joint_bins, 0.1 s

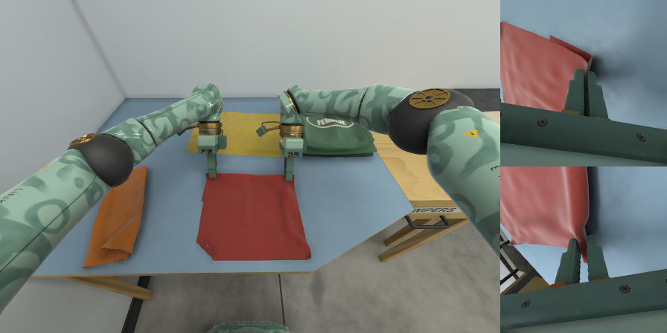R joints 103 7 -122 50 -86 113 -92, 527 -114 850, -52 0 -86, 86 -2 -52, 10. L joints 86 7 -77 43 148 -145 4, 537 115 849, -52 -1 -85, 85 -2 -52, 3. Torso joints 257. Base. Head 0 49. Camera 179 0 1289, 66 0 -75, 0 -100 0

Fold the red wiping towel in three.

127 126 127 123 128 130 125 12 128 127 129 126 127 128 126 13 128 128 128 128 128 128
